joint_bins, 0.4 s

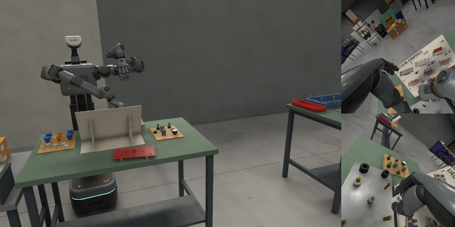R joints 103 9 -107 87 63 -30 66, 479 274 139, -1 1 -100, 54 84 0, 16, tips 16 31 123, 25 63 125, 6 63 125, -14 42 56. L joints 18 92 15 133 86 -88 48, 476 299 426, 0 0 -100, -100 0 0, 96, tips 17 13 122, 29 -106 123, 6 -107 125, -18 -107 121. Torso joints 704. Base. Camera 2308 20 692, -90 32 -29, 34 94 -4

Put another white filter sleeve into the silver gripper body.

122 89 140 80 150 116 109 2 128 128 128 128 128 128 128 128 128 128 128 128 129 129 127 128 128 128 128 255 128 128 128 128 128 128 128 128 128 128 128 128 128 128 128 128
